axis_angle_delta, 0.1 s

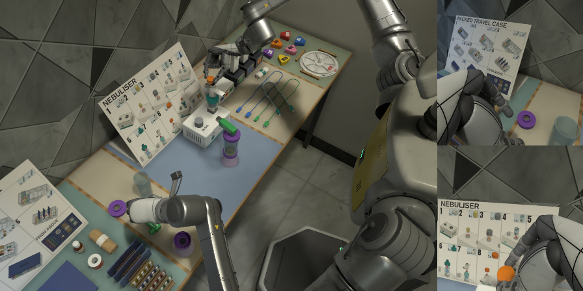R 659 -273 1092, 18 56 -81, 95 -32 -1, 12, tips 15 29 134, 17 66 135, 7 49 68, -11 47 60. L 677 219 1012, 32 -47 -82, -84 -55 0, 21, tips 14 -25 134, 16 -77 135, 7 -47 80, -11 -44 71. Base. Camera 331 572 1915, 19 -56 -81, -94 -35 2

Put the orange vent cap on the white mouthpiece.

right position: -0.4 -1.4 -1.4; rotation: 0.12 0.19 0.97 0.7; gripper: 0.0; thumb: 0.1 1.8 -0.5; index: 0.2 -1.6 -0.6; middle: 0.0 0.0 0.0; ring: 0.0 0.0 0.0
left position: 0.0 0.0 0.0; rotation: -0.86 0.19 0.48 0.1; gripper: 2.0; thumb: 0.0 0.0 0.0; index: 0.0 0.0 0.0; middle: 0.0 0.0 0.0; ring: 0.0 0.0 -0.1
base: 0.0 0.0 0.0
